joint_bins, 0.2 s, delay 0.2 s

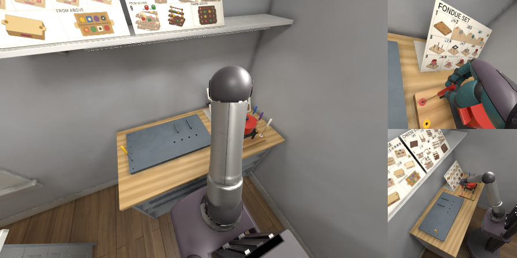R joints 21 32 -15 103 5 6 6, 531 -308 225, 5 -5 -100, 74 -67 7, 4, tips 15 36 124, 24 56 126, 6 54 125, -10 38 58, -21 40 52. Torso joints 809. Base. Camera 14 122 832, 60 -26 -76, -39 -92 0

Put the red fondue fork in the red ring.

128 130 128 129 128 125 128 0 128 128 128 128 128 128 128 128 128 128 128 128 128 128 128 128 128 128 128
